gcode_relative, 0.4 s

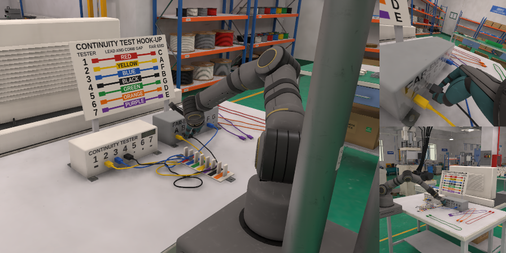R 567 -278 38, 47 -1 -88, 5 -100 3, 8, tips 14 24 104, 13 52 105, 5 37 53. Base. Camera -200 564 525, 63 -68 -37, -73 -68 3

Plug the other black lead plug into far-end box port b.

G91 G1 X5.2 Y0.1 Z-0.2 A-0.3 B0.3 C-0.4 S0.0
